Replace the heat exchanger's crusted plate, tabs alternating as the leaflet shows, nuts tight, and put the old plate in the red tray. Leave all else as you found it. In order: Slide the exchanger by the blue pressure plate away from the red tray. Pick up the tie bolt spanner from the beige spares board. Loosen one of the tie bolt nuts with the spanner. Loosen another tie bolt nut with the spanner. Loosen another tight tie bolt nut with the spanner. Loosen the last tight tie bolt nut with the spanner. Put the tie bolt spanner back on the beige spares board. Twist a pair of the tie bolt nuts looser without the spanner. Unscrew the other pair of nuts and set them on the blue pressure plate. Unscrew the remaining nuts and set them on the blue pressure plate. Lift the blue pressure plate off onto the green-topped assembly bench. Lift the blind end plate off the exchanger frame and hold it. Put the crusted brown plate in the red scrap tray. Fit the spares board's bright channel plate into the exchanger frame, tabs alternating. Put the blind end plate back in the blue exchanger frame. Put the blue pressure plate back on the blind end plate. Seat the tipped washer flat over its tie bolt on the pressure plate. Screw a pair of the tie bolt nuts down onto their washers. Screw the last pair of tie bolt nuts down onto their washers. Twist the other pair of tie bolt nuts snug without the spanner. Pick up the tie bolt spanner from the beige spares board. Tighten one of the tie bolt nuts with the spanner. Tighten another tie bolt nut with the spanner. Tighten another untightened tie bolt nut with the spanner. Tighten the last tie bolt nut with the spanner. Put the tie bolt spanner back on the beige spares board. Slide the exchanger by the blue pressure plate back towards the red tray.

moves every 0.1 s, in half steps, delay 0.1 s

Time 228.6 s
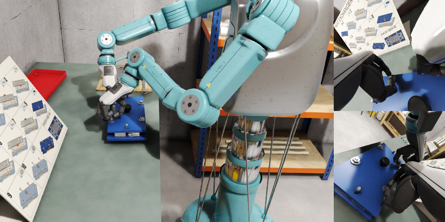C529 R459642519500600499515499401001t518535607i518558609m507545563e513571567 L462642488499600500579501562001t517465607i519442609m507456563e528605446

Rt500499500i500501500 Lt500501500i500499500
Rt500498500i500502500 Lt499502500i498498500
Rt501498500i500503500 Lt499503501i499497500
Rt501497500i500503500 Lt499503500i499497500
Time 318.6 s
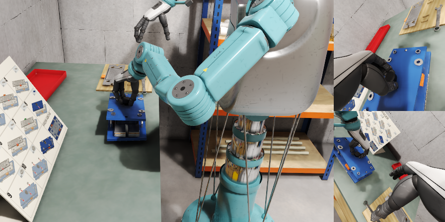C529 R493593561500600500407500463096t515488623i521606624m504606625e538546641 L473631505500600499583499444018t515470624i522436626m505438625e520587423

L500440500
L503432503
L500420503
L501410501
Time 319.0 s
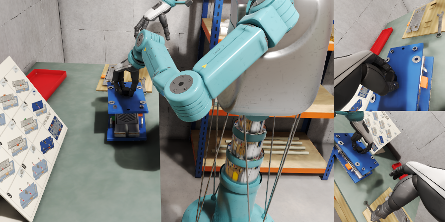C529 R493593561500600500407500463096t515488623i521606624m504606625e538546641 L473619505500600500583500444018t516471624i522436626m505438625e518583423

L500406500
L501408501
L501414501
L501424501
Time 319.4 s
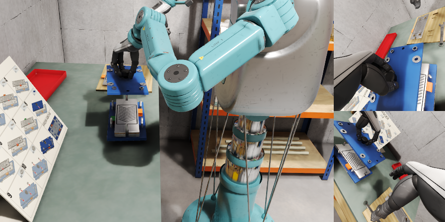C529 R493593561500600500407500463096t515488623i521606624m504606625e538546641 L473603505500600500583500444018t516471624i522436626m505438625e513577424

L500430500
L500444500e483474503
L500454500e487478502
L501470501e492486500
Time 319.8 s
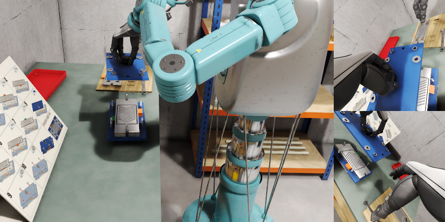C529 R493593561500600500407500463096t515488623i521606624m504606625e538546641 L473594505500600500583500444018t516471624i522436626m505438625e510572425

Le497492500
hold
hold
hold
hold
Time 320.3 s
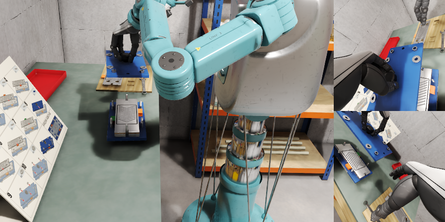C529 R493593561500600500407500463096t515488623i521606624m504606625e538546641 L473593505500600500583500444018t516471624i522436626m505438625e509572425

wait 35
B500500502
B500498509
B500494522
B501490537
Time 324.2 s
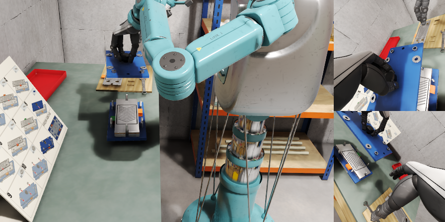C529 R492593560500600500408500461096t515488623i521606624m504606625e534546640 L473593503500600500584500446018t516471624i522436626m505438625e512572424

B501486550
B501484560
B501482567
L503488500 B501481571
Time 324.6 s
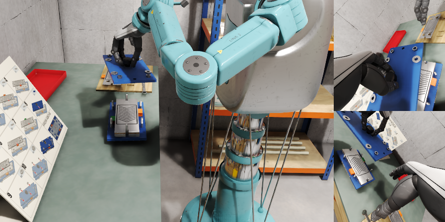C529 R487593550500600500415500447096t515488623i521606624m504606625e514546636 L477593492500600500592500460018t516471624i522436626m505438625e530572419

B502480573
B502481572
B502482568
B501484561
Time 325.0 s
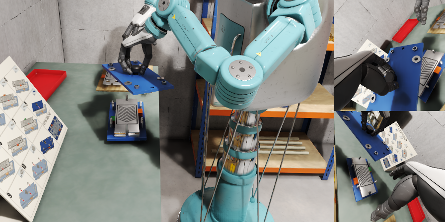C529 R482593536500600500429500430096t515488623i521606624m504606625e490546625 L485593476500600500598500481018t516471624i522436626m505438625e553572417

B501486551
B500489539
B500493526
B500497512
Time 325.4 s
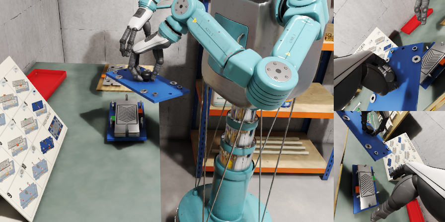C529 R481593526500600500440500420096t515488623i521606624m504606625e478546617 L493593468500600500600500495018t516471624i522436626m505438625e566572418

hold
hold
hold
hold
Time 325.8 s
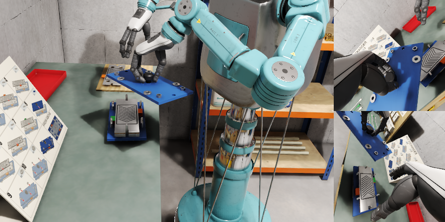C529 R481593525500600500441500420096t515488623i521606624m504606625e477546617 L493593467500600500600500496018t516471624i522436626m505438625e566572418

hold
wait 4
R501502501e500510500 L501492501
R501514501e499536499 L501502501e493518504
R501528501e496562496 L501518501e490540505
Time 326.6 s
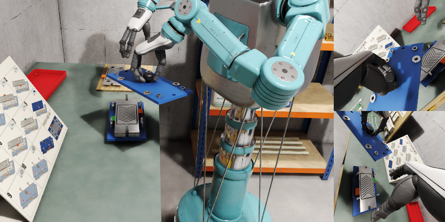C529 R481594525500600500440500420096t515488623i521606624m504606625e477549617 L493593467500600500600500496018t516471624i522436626m505438625e566573419

R500542500e494578495 L500532500e487556505
R500552500e494586495 L500542500e489562503
R500558500e497586494 L500546500500500500500e490562505
R501552501500500500500e496576496 L500540503e489554503
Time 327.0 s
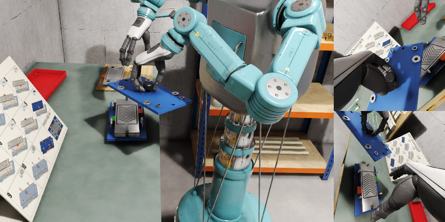C529 R481603525500600500440500420096t515488623i521606624m504606625e476566616 L493603467500600500600500496018t516471624i522436626m505438625e565587419

R501544501e494564495 L501532501500500500500e487548499
R503540500e493562493 L501528501e484546499
R501544501e493564493 L501532501e487550499
R501542501e493562493 L501530501e484548499
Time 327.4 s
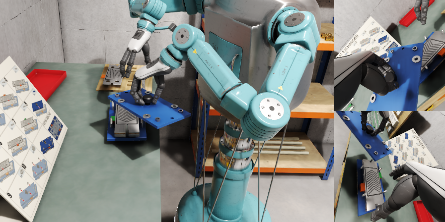C529 R481613525500600500440500420096t515488623i521606624m504606625e475580614 L493613467500600500600500496018t516471624i522436626m505438625e563598419

R501542501e491564492 L501530501e484550499
R501542501e493568490 L501530501e484550499
R501542501e493568490 L501530501e483550501
R500536500501500499500e488556489 L501520501e477546501
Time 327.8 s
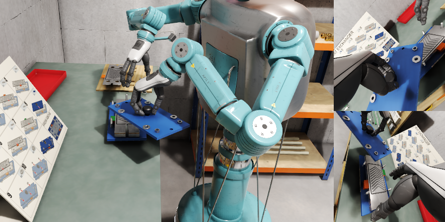C529 R481622525500600500440500420096t515488623i521606624m504606625e474594613 L493622467500600500600500496018t516471624i522436626m505438625e561610419

R500524500e488534492 L501504501e477534501
hold
hold
L503488503
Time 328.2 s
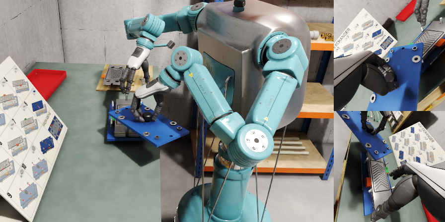C529 R480626525501600501440501420096t515488623i521606624m504606625e472598612 L493625467500600500600500496018t516471624i522436626m505438625e559615419

hold
hold
hold
hold
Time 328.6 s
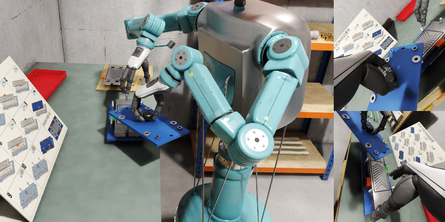C529 R481626525501600501440501420096t515488623i521606624m504606625e472598612 L493625467500600500600500496018t516471624i522436626m505438625e559615419

hold
hold
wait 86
R482492510500496500500 L491488483501508501500
R462484520500494500500 L481488465501516501500
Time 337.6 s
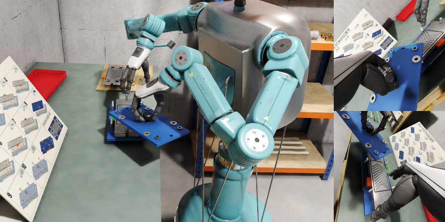C529 R480626526501600501441502419096t515488623i521606624m504606625e473597613 L493625466500600501600500494018t517471624i522436626m505438625e560615419

R446482529499492501500 L473490453500522500500
R442486533499492501500 L470492450501524499500
R436490536499492501500 L469494446503526500500
R435492535500490500500 L467496444503526500500
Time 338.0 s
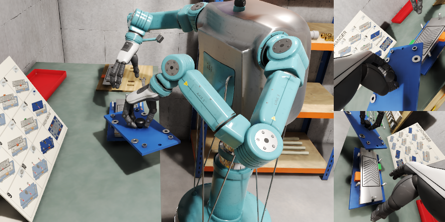C529 R467623532500600501446501416096t515488623i521606624m504606625e477593623 L487626456501600502597499477018t517471624i522436626m505438625e564612416

R433494536500490500500 L466502443501528501500
R429494538500490500500 L467506444501528501500
R430496539499490501500 L469512446501528499500
R432496537499490501500 L470516450501528499500
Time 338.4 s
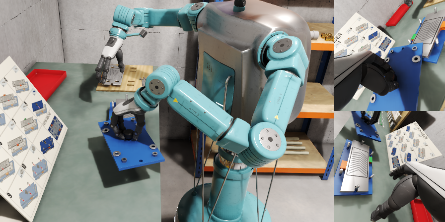C529 R453622539501600501453501412096t515488623i521606624m504606625e480590629 L480630444503600503591499459018t517471624i522436626m505438625e563610415

R435498535499490501500 L472520457501526499500
R439498533499492501500 L476526464501526501500
R446498531500492500500 L484530474500524500500
R453498527500492500500 L490530482500520500500
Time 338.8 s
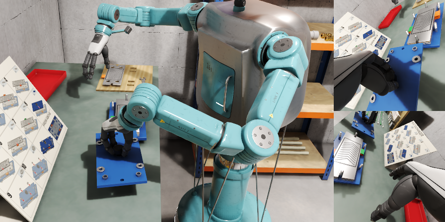C529 R440622546501600500458500409096t515488623i521606624m504606625e481589631 L475638436504600504582499443018t517471624i522436626m505438625e559610417

R471498516 L495528490500512500500
L500526497
L501522501
L501516501
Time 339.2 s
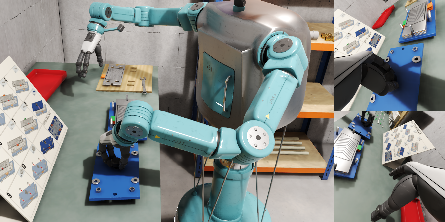C529 R436622548501600500460500408096t515488623i521606624m504606625e481590630 L474646434504600504579499438018t516471624i522436626m505438625e558613418

L501510501
L501506501
L500500503
L499496501
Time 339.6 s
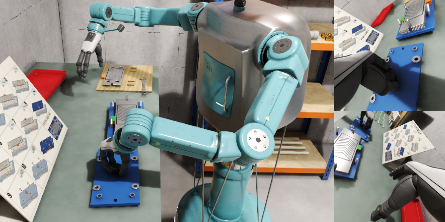C529 R436622548501600500460500408096t515488623i521606624m504606625e481590630 L474651434504600504579499438018t516471624i522436626m505438625e559614419

L499494501500500500500
L501492501
L501490501
L501490501
hold
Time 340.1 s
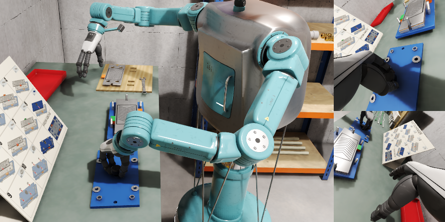C529 R436622548501600500460500408096t515488623i521606624m504606625e481590630 L474652434504600504579499438018t516471624i522436626m505439625e559614419

hold
hold
hold
hold
R500498503
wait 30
L501500501t501479493i499512496m500509496
L501498501t500498500i500501500m500501500
R501500501 Lt500501500i500499500m500499500
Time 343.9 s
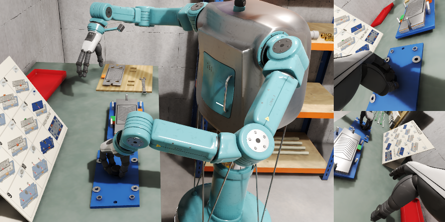C529 R436622548500600500460500408096t515488623i521606624m504606625e481589630 L474652435504600504579499439019t516472624i522436626m505438625e559615419

Lt500501500i500498500m500498500
Lt500501500i499498500m500498500
Lt500502500i499498500m500497500
L501490501t500507500i500493500m500492500
L501478499t499512499i501486499m501485499
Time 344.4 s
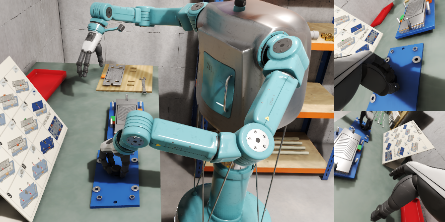C529 R436622548500600500460500408096t515488623i521606624m504606625e481589630 L474651435504600504579499438026t516475624i522433626m505434625e559614419

L501462499t499515500i502484499m501480499
L501450501t499516500i501483499m501481500
L501436517500490500500t500517500i501484500m501483500
L500424533499480501500t500518500i500484500m500484500
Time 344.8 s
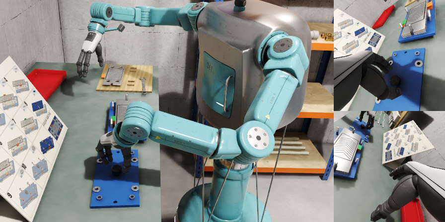C529 R436622548500600500460500408096t515488623i521606624m504606625e481590630 L474643435504600504579499439063t515491624i523414625m506413625e558611418

L500424555499474501500t500518499i500487500m500483500
L498428575499470501500t500513499i500491500
L497440596499468501500i500494499
L498450610500466503500i500496499
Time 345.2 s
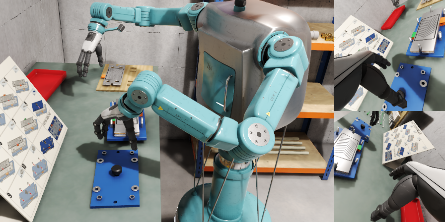C529 R436622548500600500460500408096t515488623i521606624m504606625e481589630 L474627448502600503590499455096t515511623i524397625m506395625e555609418

L497464620500466503500
L497476623500464503500
L495490625499464501500
L495500625499466501500
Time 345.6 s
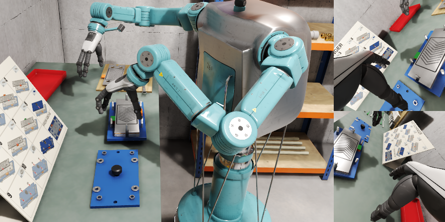C529 R436622548500600500460500408096t515488623i521606624m504606625e481589630 L473621472500600502598501479096t515512623i524394624m506394625e543610428

L495514619499468501500e440494567
L496526609499468501500e446476554
L499542589499470501500e458480548
L498550569499476501500e473502549
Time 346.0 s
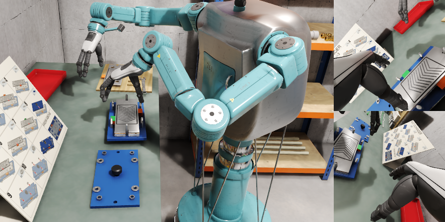C529 R436622548500600500460500408096t515488623i521606624m504606625e481589630 L472624496498600500600502502096t515512623i524394624m506394625e532607441

L498536540499486501500e488510533
L499514516
hold
L501500499503500500500
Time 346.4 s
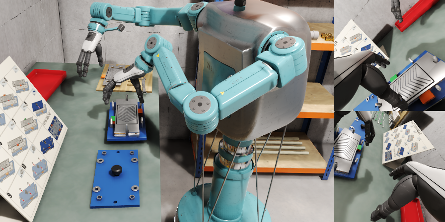C529 R436622548500600500460500408096t515488623i521606624m504606625e481589630 L472630503498600499599503511096t515512623i524394624m506394625e530608445

hold
L500498500
hold
hold
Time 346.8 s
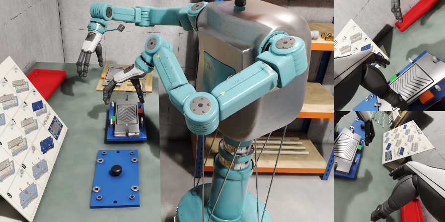C529 R436622548500600500460500408096t515488623i521606624m504606625e481589630 L472630503498600500599502511096t515512623i524394624m506394625e530608445

L500500500
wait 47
L499530501
L497558500
L499562499
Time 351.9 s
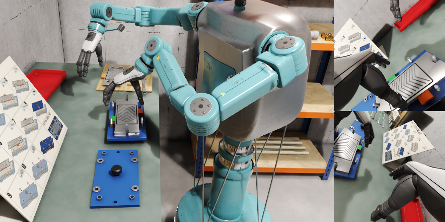C529 R436622548500600500460500408096t515488623i521606624m504606625e481589630 L471636503498600500599502511096t515512623i524394624m506394625e532611445

L499548499
L500532500
L500522500
L500512500
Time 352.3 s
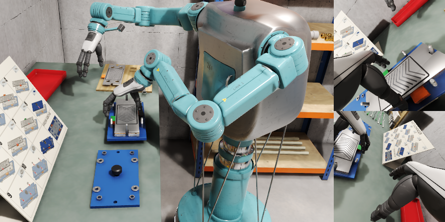C529 R436622548500600500460500408096t515488623i521606624m504606625e481589630 L471644503498600500599502511096t515512623i524394624m506394625e534615445

hold
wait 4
L500502500
hold
hold
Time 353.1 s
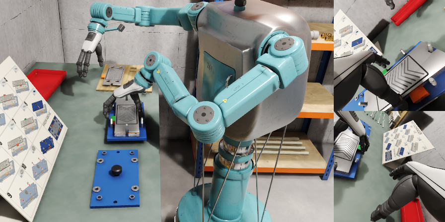C529 R436622548500600500460500408096t515488623i521606624m504606625e481589630 L471644503498600500599502511096t515512623i524394624m506394625e535615445

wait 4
Lt500495501i500504501m500502500
Lt500490501i500508501m500505500
Lt500491501m500506500
Lt500498501i500506500m500506500
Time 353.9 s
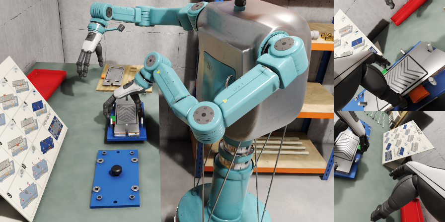C529 R436622548500600500460500408096t515488623i521606624m504606625e481589630 L471644503498600500599502511092t515506624i523402625m506398625e535615445

Li500505500m500501500
Li500505500
Li500505500
Lt500499500i500505500
